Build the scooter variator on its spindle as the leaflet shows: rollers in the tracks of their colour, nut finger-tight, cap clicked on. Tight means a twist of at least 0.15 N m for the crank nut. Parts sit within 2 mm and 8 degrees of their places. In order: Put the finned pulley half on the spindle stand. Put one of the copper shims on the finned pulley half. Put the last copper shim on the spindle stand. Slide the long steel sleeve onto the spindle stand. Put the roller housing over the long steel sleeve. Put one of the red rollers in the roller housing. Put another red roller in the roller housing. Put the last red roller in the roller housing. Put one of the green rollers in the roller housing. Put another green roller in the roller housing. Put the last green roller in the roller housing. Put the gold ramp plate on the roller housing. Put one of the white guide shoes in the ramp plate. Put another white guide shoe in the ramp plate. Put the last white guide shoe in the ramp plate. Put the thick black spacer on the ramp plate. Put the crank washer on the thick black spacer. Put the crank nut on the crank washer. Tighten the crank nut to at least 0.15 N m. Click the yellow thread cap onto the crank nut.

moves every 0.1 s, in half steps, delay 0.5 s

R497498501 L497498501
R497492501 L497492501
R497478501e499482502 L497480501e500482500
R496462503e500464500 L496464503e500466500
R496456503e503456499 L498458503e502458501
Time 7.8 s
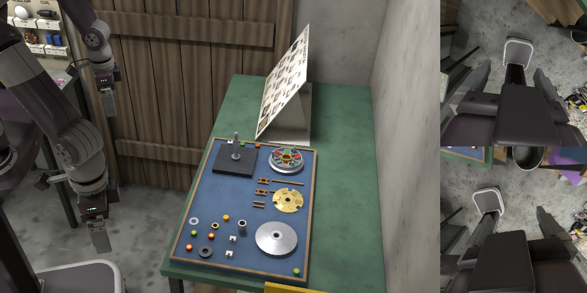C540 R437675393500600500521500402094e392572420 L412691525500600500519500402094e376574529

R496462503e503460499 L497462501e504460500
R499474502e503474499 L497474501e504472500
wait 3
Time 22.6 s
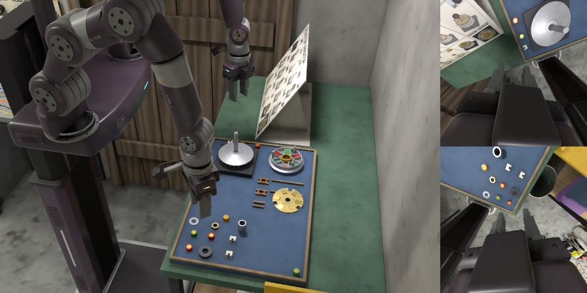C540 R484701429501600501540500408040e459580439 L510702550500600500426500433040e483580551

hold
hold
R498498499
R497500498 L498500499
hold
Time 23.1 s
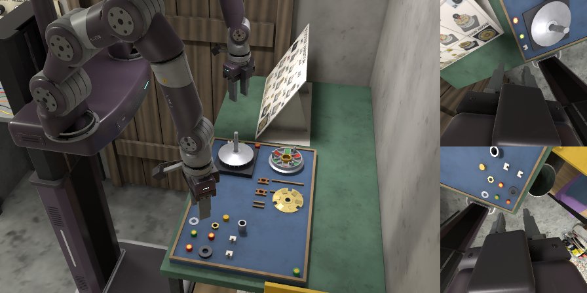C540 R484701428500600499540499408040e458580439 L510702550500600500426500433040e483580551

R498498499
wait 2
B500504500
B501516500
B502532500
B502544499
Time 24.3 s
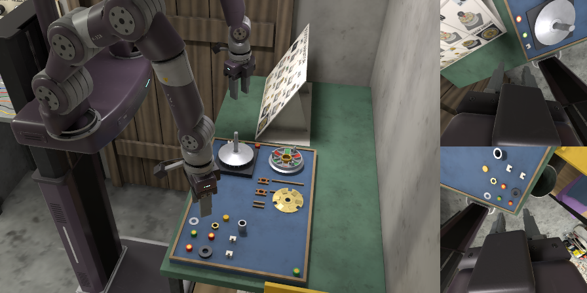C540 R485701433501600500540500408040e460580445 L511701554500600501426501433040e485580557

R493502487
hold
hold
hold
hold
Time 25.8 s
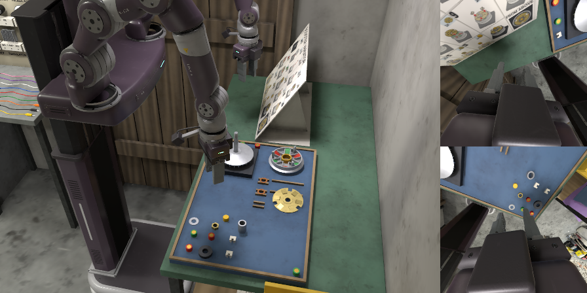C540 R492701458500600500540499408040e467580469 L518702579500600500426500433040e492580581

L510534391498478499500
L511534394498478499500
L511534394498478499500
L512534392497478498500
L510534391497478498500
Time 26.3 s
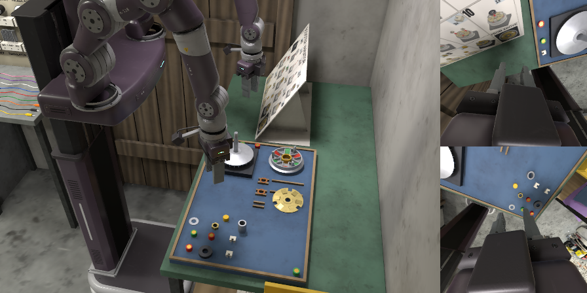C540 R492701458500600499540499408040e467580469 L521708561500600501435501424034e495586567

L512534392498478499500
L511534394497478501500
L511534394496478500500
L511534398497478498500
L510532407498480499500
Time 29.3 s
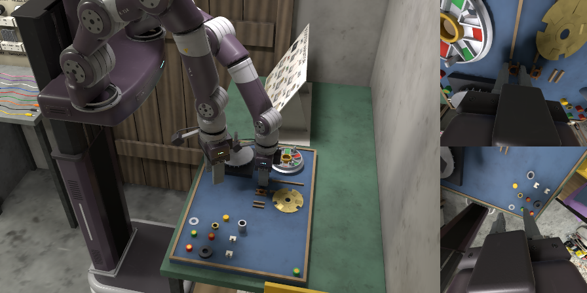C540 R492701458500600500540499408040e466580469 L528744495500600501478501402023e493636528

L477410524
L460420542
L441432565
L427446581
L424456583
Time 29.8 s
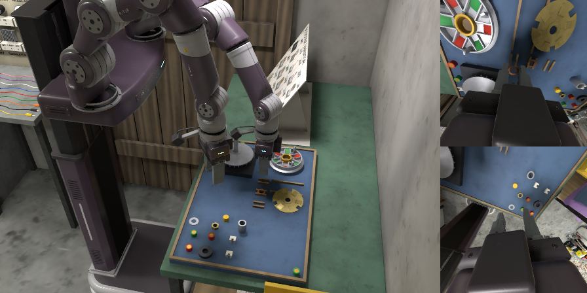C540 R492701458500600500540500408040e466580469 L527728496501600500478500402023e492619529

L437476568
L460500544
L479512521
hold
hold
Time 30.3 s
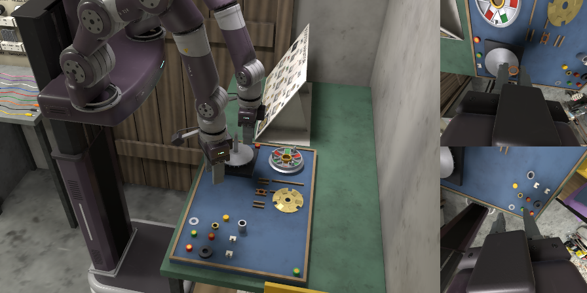C540 R492701458500600500540500408040e466580469 L512711512501600500478500402023e485594537

hold
hold
L498498503
hold
L500498504
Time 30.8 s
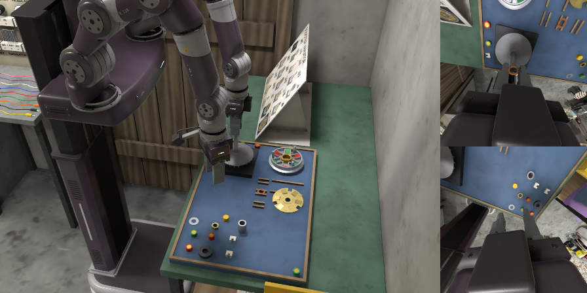C540 R492701458500600500540499408040e467580469 L507712518500600501478501402023e484592539

hold
hold
L498498503
hold
L498500503
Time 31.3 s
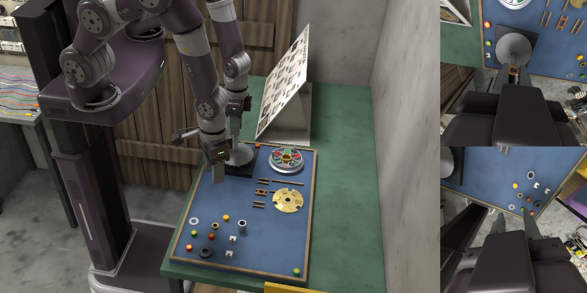C540 R492701458500600500540499408040e467580469 L507712518500600501478501402023e484592539

L497506501
L497510501498500499500
L497512501
L499516502
L497522501
L496526503
L496522503
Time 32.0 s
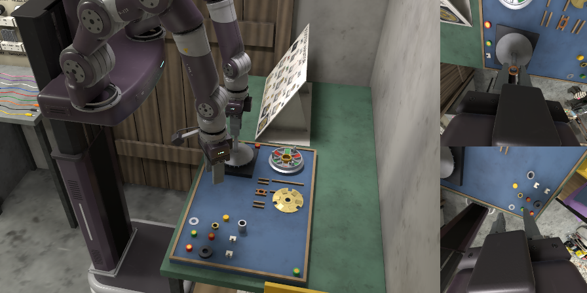C540 R492701458500600500540499408040e467580469 L507713518500600501478501402023e484592539

L496516503
L498508503
L499504502
L499504502
L502504501
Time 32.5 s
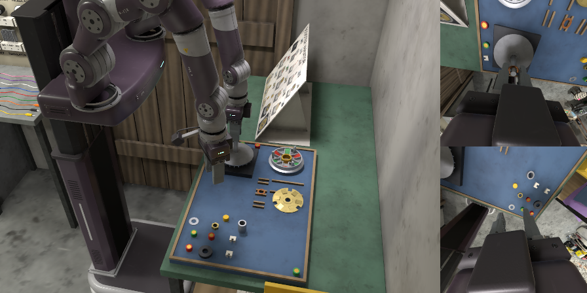C540 R492701458500600500540499408040e466580469 L507719518500600500478500402023e486596537

L499506502
L496510503
L496520503
L496530503
L496536503
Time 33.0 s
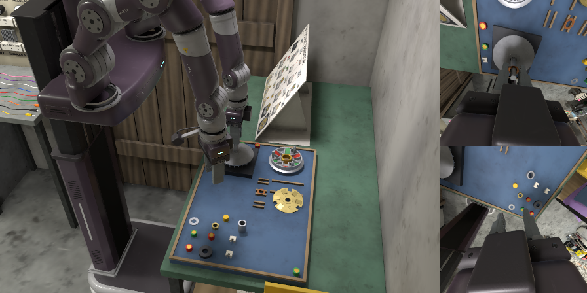C540 R492701458500600500540499408040e466580469 L507721518500600500478500402023e487599536

L496538503
L496530503
L496520503
hold
L496502503
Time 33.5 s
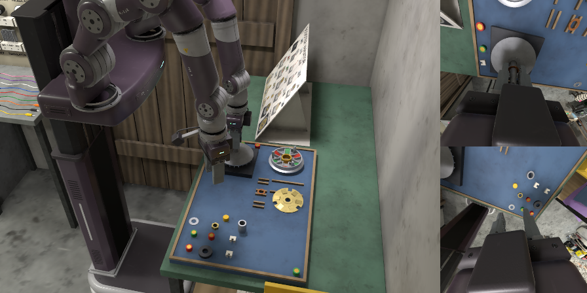C540 R492701458500600500540499408040e466580469 L507726518500600500478500402023e488603535

hold
hold
L496500503500500500510
L496500503500500500509
hold
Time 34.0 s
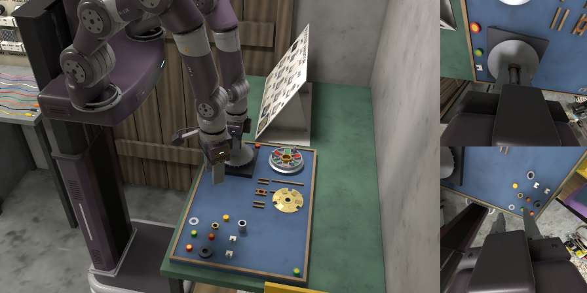C540 R492701458500600500540499408040e466580469 L507732518500600500478500402023e489609534

hold
L499488502
L499468502
L499444502
L499426502
L502416497
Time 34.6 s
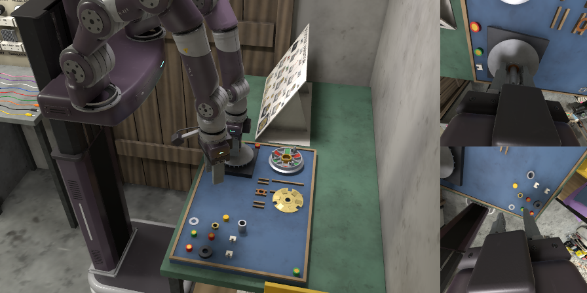C540 R492701458500600500540499408040e466580469 L507732518500600500478500402032e489609534

L508414486
L519426462502500501503
L534444434
L547466412
L553486401
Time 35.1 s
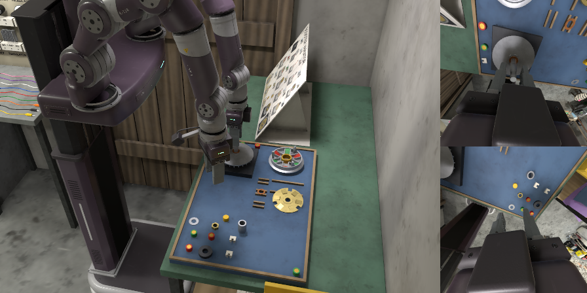C540 R492701458500600500540499408040e466580469 L507720518501600500478500402032e487599536

L552506403
L545522415
L533538436
L521552459
L510560478
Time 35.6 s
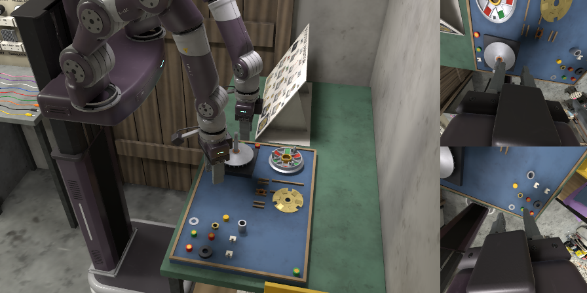C540 R492701458500600499540499408040e467580469 L515705502500600501478501402035e483593535

L505562491
L501566498
L499566502
L498560503
L498550503
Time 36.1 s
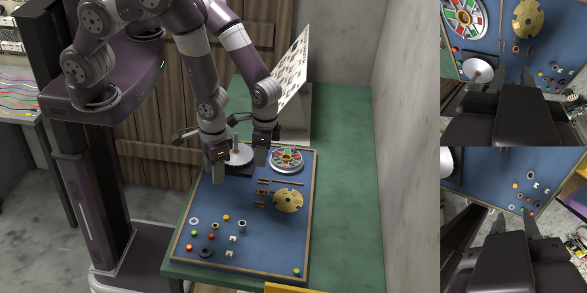C540 R492701458500600500540499408040e466580469 L525716483500600501478501402035e487617525

L499534502
L499516502
hold
hold
hold
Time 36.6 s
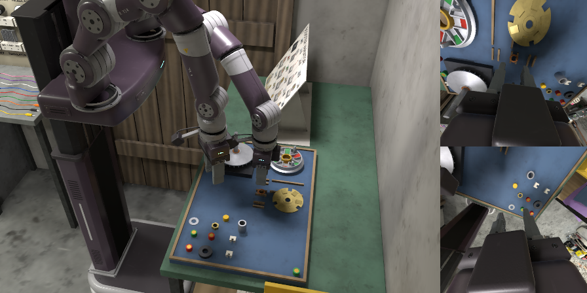C540 R492701458500600500540499408040e466580469 L525731483500600501478501402035e488630524

L496514503
L496530503497502501500
L499532502
L499526502498500499500
L498522503
L498518503
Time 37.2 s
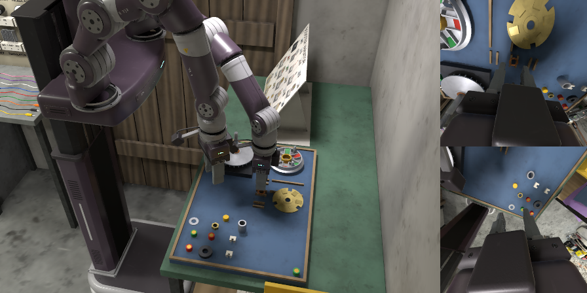C540 R492701458500600500540499408040e466580469 L525735483500600501478501402035e488634524

hold
L499500502500500500483
hold
hold
hold
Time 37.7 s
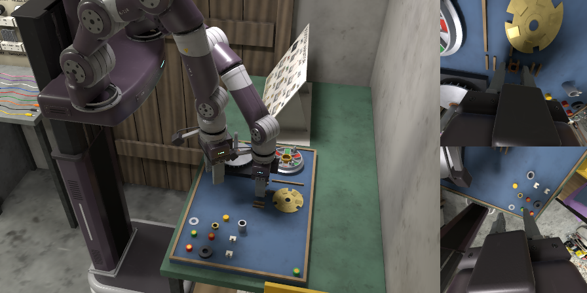C540 R492701458500600500540499408040e466580469 L525743483500600500477500403035e488642524

L496496503500500500492
L498478503
L498456503
L498434503
R499500502500502500497 L494418506500500500500
R505510498500510500500 L490414517
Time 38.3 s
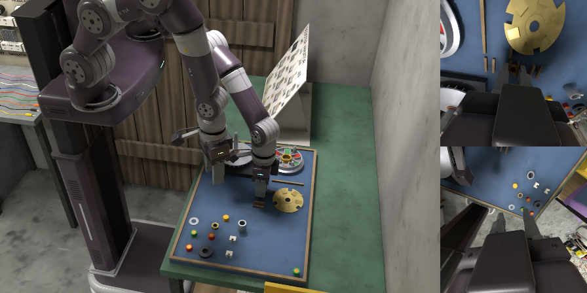C540 R492701458500600500540499408040e466580469 L525744483500600500477500403023e488644524

R516524493500522500500 L482418531
R531544485500538500500 L471430557
R541560479498552499500 L458440580
R548570476498560499500e524540490 L449454595e490402538
R549572474499564497500e543580476 L445466602e495448522
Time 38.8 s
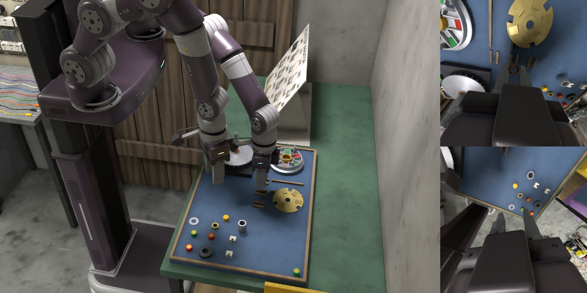C540 R492701458500600500538500408037e467581468 L525729483501600499477499403023e488624524

R547572473501562498500e527544485 L446472601e488432542
R543568476499554497500 L450476589
R528556486498534499500 L466494561
R512540495498516499500 L481512533
R503520499 L492510514
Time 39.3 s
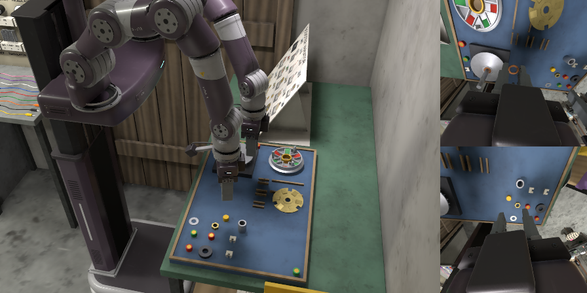C540 R501714453500600500502500400037e475593464 L517714499501600499477499403023e486601531

hold
L498500503
R498496503
L498498503
hold
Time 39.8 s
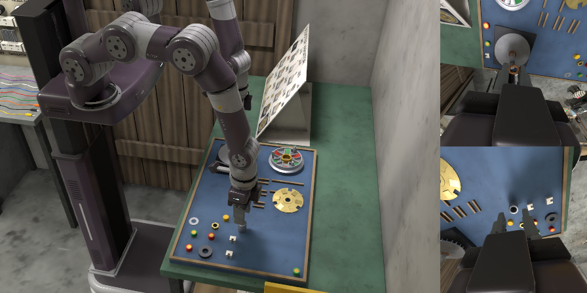C540 R511730447499600500463500407037e483611460 L507711518500600499477499403023e484591539

hold
R500498504
hold
hold
hold
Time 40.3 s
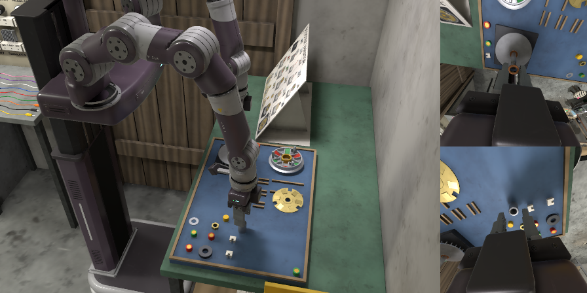C540 R511731447500600499463500407037e483612460 L507712518500600500477500403023e484591539

L499504502
L500512500500498500500
L499514502
L499516502500500500500
L496522503
L496526503
L496522503
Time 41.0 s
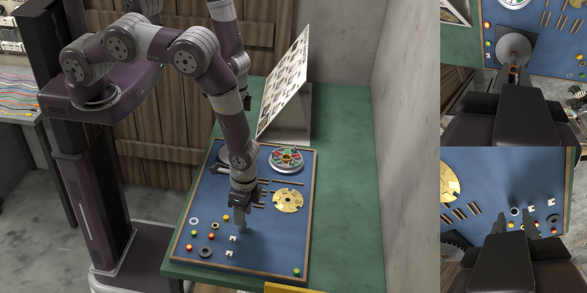C540 R511731448500600499463500407037e483612460 L507712518500600500477500403023e484591539

L496514503
L498510503
L502504501
L502502501
L502502501
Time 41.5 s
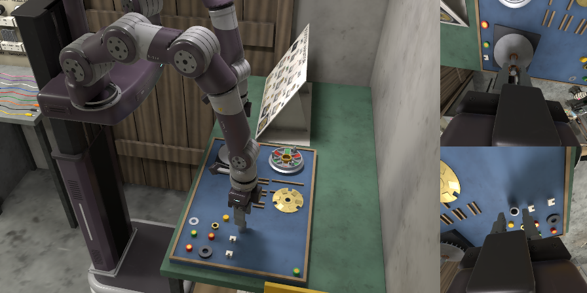C540 R511731448500600499463500407037e483612460 L507718518500600500478500402023e486596537

L499506502
L499510502
L499520502
L499530502
L497534501
